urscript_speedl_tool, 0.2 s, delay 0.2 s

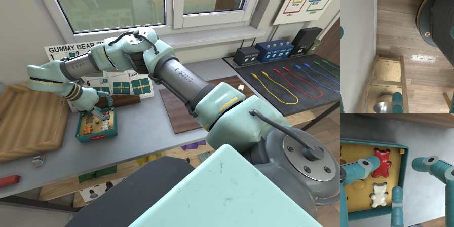R -283 445 393, 24 91 33, 97 -21 -14, 50, tips 0 -35 147, 27 15 145, -29 17 147. L -460 358 -179, 0 100 0, 58 0 82, 142, tips 0 82 147, 71 -41 147, -71 -41 147. Base. Head -37 50. Camera 526, 0 77 64, 100 0 0

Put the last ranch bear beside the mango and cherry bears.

speedl(in_tool([0.073, 0.213, 0.043, 0.14, 0.01, -0.24]), a=5) # right
rq_move(161) # right
set_thumb([0.000, 0.000, 0.000]) # right
set_index([0.000, 0.000, 0.000]) # right
set_middle([0.000, 0.000, 0.000]) # right
speedl(in_tool([-0.001, 0.002, -0.001, 0.00, 0.00, 0.00]), a=5) # left
rq_move(0) # left
set_thumb([0.000, 0.000, 0.000]) # left
set_index([0.000, 0.000, 0.000]) # left
set_middle([0.000, 0.000, 0.000]) # left
set_base([0.000, 0.000, 0.00])
set_head([0.00, 0.00])
